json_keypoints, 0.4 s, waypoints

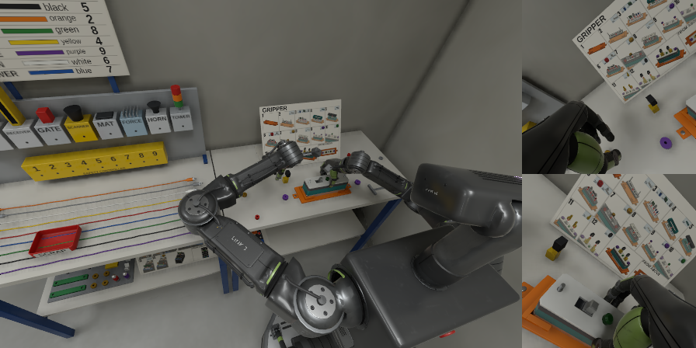R 519 -134 81, -1 -2 -100, 100 -3 -1, 50, tips 15 13 124, 23 78 125, 7 79 125, -10 41 58, -21 40 53. L 512 117 178, 0 -1 -100, -100 1 0, 5, tips 15 -33 124, 16 -61 125, 6 -44 74, -10 -40 66, -22 -39 59. Base. Camera -40 387 815, 65 -24 -72, -29 -96 7
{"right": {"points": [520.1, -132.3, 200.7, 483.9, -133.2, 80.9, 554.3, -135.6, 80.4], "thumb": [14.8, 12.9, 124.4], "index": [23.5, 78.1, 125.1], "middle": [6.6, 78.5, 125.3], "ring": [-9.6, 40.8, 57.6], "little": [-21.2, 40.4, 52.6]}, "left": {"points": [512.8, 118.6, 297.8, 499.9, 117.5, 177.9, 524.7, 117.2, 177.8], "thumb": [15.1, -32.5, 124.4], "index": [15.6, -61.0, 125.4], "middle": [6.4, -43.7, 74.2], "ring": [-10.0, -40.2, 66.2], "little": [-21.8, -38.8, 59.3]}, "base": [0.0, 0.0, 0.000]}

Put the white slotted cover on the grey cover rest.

{"right": {"points": [520.0, -132.2, 206.0, 491.3, -133.4, 86.2, 547.1, -135.3, 85.8], "thumb": [16.9, 37.4, 119.6], "index": [22.4, 66.4, 123.3], "middle": [6.2, 66.3, 122.3], "ring": [-10.4, 42.7, 56.0], "little": [-21.0, 40.9, 51.4]}, "left": {"points": [512.7, 118.6, 297.9, 499.9, 117.5, 177.9, 524.6, 117.2, 177.8], "thumb": [15.1, -33.4, 123.9], "index": [15.5, -61.3, 125.5], "middle": [6.3, -44.0, 73.8], "ring": [-10.1, -39.6, 65.8], "little": [-21.5, -38.8, 59.0]}}
